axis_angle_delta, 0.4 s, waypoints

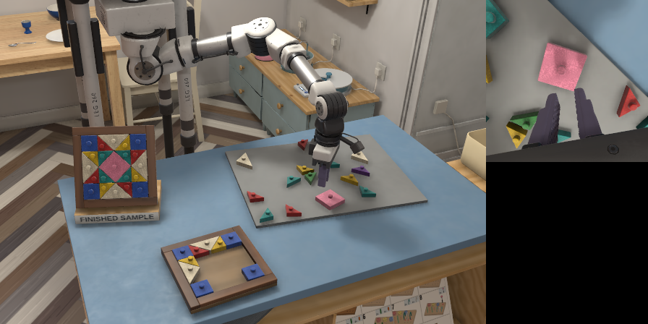R 736 349 81, 0 0 -100, 71 -70 0, 20. Base. Camera 1786 -343 936, -77 33 -54, 39 92 1

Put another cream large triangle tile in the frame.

position: -8.3 12.1 0.1; rotation: -0.06 0.04 1.00 0.5
base: 0.0 0.0 0.0
